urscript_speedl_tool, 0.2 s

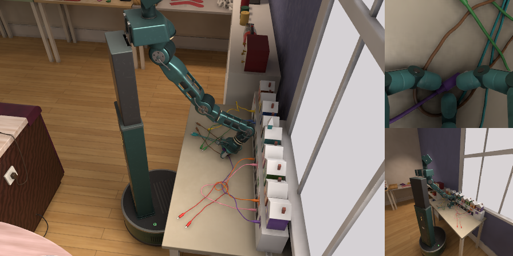R 207 1300 1238, -30 83 47, 50 -28 82, 20, tips 0 -19 136, 16 9 136, -15 9 136. Base. Camera 1309, 1 67 74, 100 -2 0

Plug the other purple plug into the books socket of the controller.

speedl(in_tool([-0.007, 0.000, 0.007, -0.09, -0.07, 0.13]), a=5)
rq_move(232)
set_thumb([0.000, 0.026, 0.006])
set_index([-0.023, -0.009, 0.006])
set_middle([0.022, -0.011, 0.002])
set_base([0.000, 0.000, 0.00])
